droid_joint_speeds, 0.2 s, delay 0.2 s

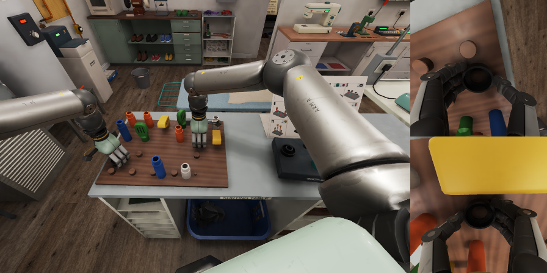R joints 100 19 -123 70 -65 18 -16, 634 -177 890, -1 -1 -100, -93 36 0, 54, tips 0 -35 145, 23 31 146, 0 37 147, -23 31 146. L joints 100 20 -125 68 -64 20 5, 648 202 891, 0 0 -100, 70 71 0, 55, tips 0 36 145, 23 -30 146, 0 -37 147, -23 -31 146. Torso joints 749. Base. Camera 132 -26 1476, 64 -23 -73, -33 -94 0

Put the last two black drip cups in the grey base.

[0.09, 0.03, 0.02, 0.08, -0.05, -0.01, -0.01, 0.69, 0.000, 0.000, 0.000, 0.000, 0.000, 0.000, 0.000, 0.000, 0.000, 0.000, 0.000, 0.000, 0.07, -0.03, 0.03, 0.03, -0.06, 0.03, -0.01, 0.69, 0.000, 0.000, 0.000, 0.000, 0.000, 0.000, 0.000, 0.000, 0.000, 0.000, 0.000, 0.000, 0.000, 0.000, 0.000, 0.00]
